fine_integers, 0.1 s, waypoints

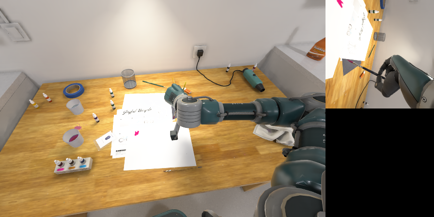R 515 -225 171, 48 -64 -60, 80 60 0, 0, tips 18 36 106, 19 53 108, 7 44 64, -11 42 58, -22 41 52. Base. Head -17 50. Camera 126 -27 614, 61 -19 -77, -29 -96 0
51529,-22475,17101,10098,20229,-5032,0,1811,3628,10643,1932,5302,10788,684,4432,6408,-1050,4241,5761,-2176,4106,5210,0,0,0,-2967,8711

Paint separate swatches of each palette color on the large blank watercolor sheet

50263,-28199,16727,10237,20209,-5142,6,1841,3998,10406,1971,5100,10550,681,4386,6430,-1068,4264,5756,-2131,4087,5209,9,29,2,-2862,8722
